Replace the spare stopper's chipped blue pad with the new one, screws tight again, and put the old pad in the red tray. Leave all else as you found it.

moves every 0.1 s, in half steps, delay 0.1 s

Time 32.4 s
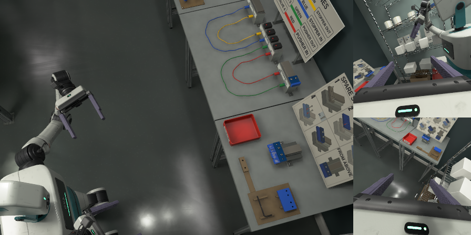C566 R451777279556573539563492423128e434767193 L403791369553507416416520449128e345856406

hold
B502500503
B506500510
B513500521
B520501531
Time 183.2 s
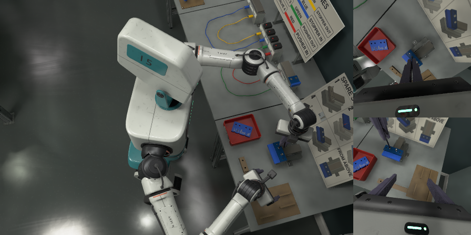C566 R587824319548584525545500411108e502776249 L606820362500600500596500473004e568761426

hold
hold
L500500500501546501500
L500500500501590501500
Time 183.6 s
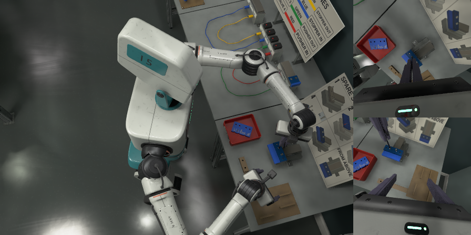C566 R587824319548584525545500411108e502776249 L606821362500600500597500474004e569761427

L499500501500604500500
L497500500500606500500
L499500501500606500500
L499500501500606500500
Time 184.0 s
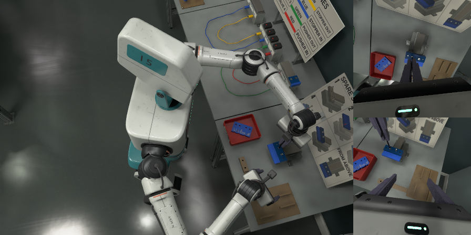C566 R587824319548584525545500411108e502776249 L606821362500600500553500415004e569761426

L500500500500606503500
L501500501500606503500
L499500501500606500500
L499500501500606500500
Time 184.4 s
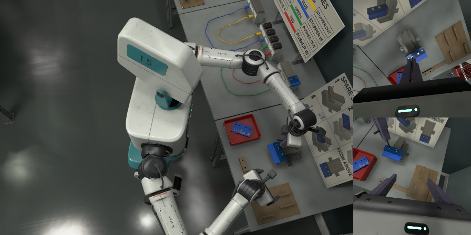C566 R587824319548584525545500411108e502776249 L606821362499600500474500404004e568761426

L499500501500606500500
L499500501500606500500
L500500500501606501500
L500500500501604501500
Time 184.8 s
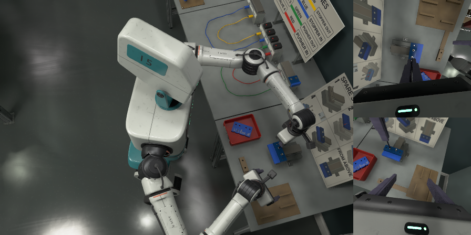C566 R587824319548584525545500411108e502776249 L606821362501600500411500454004e569760427

L499500501500604500500
L499500501500606500500
L501500501500606503500
L500500500501606501500
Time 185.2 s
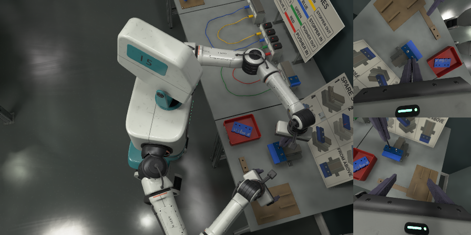C566 R587824319548584525545500411108e502776249 L606821362501600500405501533004e569760427

L500500500500606500500
L500500500500606500500
L500500500500604500500
L500500500500606500500
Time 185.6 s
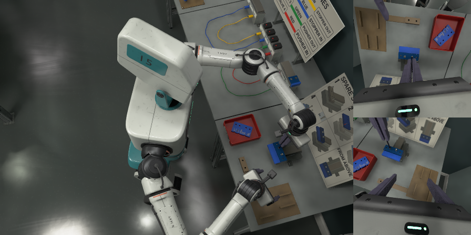C566 R587824319548584525545500411108e502776249 L606821362500600500459500591004e569760427

L500500500500606500500
L500500500500606500500
L500500500500606500500
L500498500500596500500
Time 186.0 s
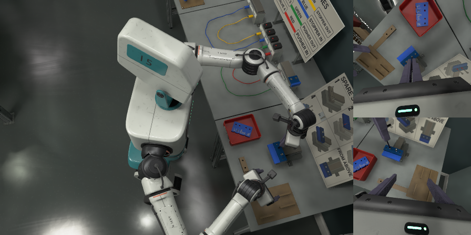C566 R587824319548584525545500411108e502776249 L606821362500600500539500592004e569760427

L499494499501554499500
L499488499501504499500
L500488500500452500500
L500496500500412500500
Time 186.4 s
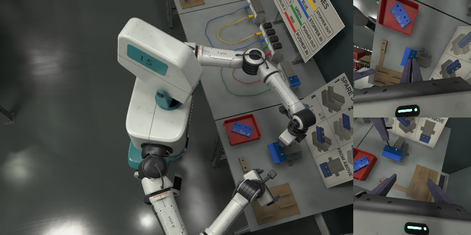C566 R587824319548584525545500411108e502776249 L606820362500600500572499569004e568759426

L500500500500398500500
L500500500500396500500
L501500501499396501500
L501500501499396501500
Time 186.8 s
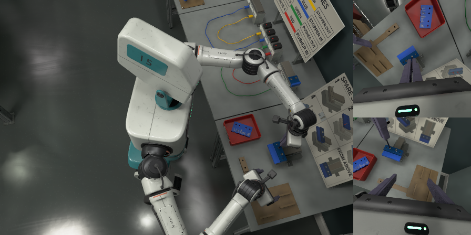C566 R587824319548584525545500411108e502776249 L606819362500600501507499600004e568759426

L500500500500396500500
L499500499501396499500
L500500500500396500500
L499500501499396499500
